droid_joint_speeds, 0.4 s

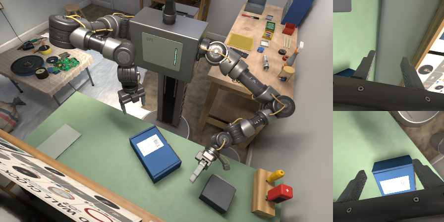R joints 113 6 -98 119 -72 15 148, 404 -21 202, 4 6 -100, -83 55 0, 90. L joints 43 71 -71 118 13 -27 -20, 599 354 149, 92 -28 -26, 25 -7 97, 50. Torso joints 724. Base. Camera 879 313 922, -58 -20 -79, -39 92 5

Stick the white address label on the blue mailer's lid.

done
